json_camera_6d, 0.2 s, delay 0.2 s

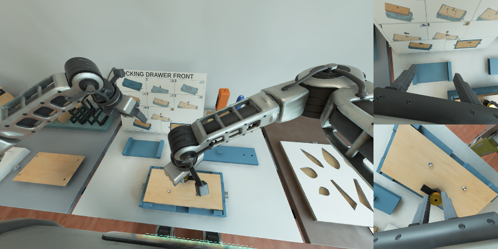R -6 176 429, 0 65 76, -74 51 -44, 25. L -198 -30 468, 13 37 92, 93 28 -24, 80. Base. Camera 532, 0 -65 -76
{"right": {"position": [-0.006, 0.176, 0.429], "rotation": [0.677, 0.558, -0.480, -0.736, 0.513, -0.441], "gripper": 0.025}, "left": {"position": [-0.198, -0.030, 0.468], "rotation": [0.352, -0.885, 0.306, 0.927, 0.284, -0.245], "gripper": 0.080}, "base": [0.000, 0.000, 0.000]}

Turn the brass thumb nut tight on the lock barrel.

{"right": {"position": [-0.006, 0.175, 0.429], "rotation": [-0.134, 0.751, -0.647, -0.991, -0.101, 0.088], "gripper": 0.000}, "left": {"position": [-0.198, -0.030, 0.468], "rotation": [0.352, -0.885, 0.306, 0.927, 0.284, -0.245], "gripper": 0.080}, "base": [0.000, 0.000, 0.000]}
